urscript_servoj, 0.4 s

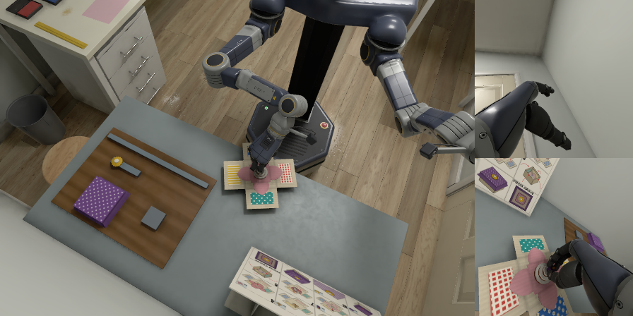R joints 11 92 -78 78 47 -98 82, 598 -45 84, 8 -3 -100, 92 -39 9, 4, tips 15 39 124, 24 57 125, 5 58 124, -10 43 56, -22 41 51. L joints 28 94 -23 49 -22 -29 39, 739 448 525, 86 49 -17, -15 -7 -99, 96, tips 15 12 123, 23 -106 124, 6 -106 125, -10 -40 66, -22 -39 60. Torso joints 394. Base. Camera 1025 12 1020, -41 -14 -90, -34 94 1
servoj([0.1914, 1.6039, -1.3662, 1.3548, 0.8146, -1.7189, 1.4273]) # right
rq_move(246) # right
set_thumb([0.015, 0.039, 0.124]) # right
set_index([0.024, 0.057, 0.125]) # right
set_middle([0.005, 0.058, 0.124]) # right
set_ring([-0.010, 0.043, 0.056]) # right
set_little([-0.022, 0.041, 0.051]) # right
servoj([0.4827, 1.6398, -0.3980, 0.8561, -0.3754, -0.5104, 0.6765]) # left
rq_move(0) # left
set_thumb([0.015, 0.012, 0.123]) # left
set_index([0.023, -0.106, 0.124]) # left
set_middle([0.006, -0.106, 0.125]) # left
set_ring([-0.010, -0.040, 0.066]) # left
set_little([-0.022, -0.039, 0.060]) # left
set_torso([0.394])
set_base([0.000, 0.000, 0.0000])

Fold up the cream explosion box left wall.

servoj([0.1918, 1.6023, -1.3676, 1.3563, 0.8137, -1.7184, 1.4285]) # right
rq_move(255) # right
set_thumb([0.017, 0.057, 0.117]) # right
set_index([0.022, 0.048, 0.122]) # right
set_middle([0.005, 0.049, 0.120]) # right
set_little([-0.021, 0.041, 0.051]) # right
servoj([0.6663, 1.5011, -0.7497, 0.8899, -0.1565, -0.2001, 1.0158]) # left
set_little([-0.021, -0.039, 0.060]) # left
set_base([0.000, 0.000, 0.0001])
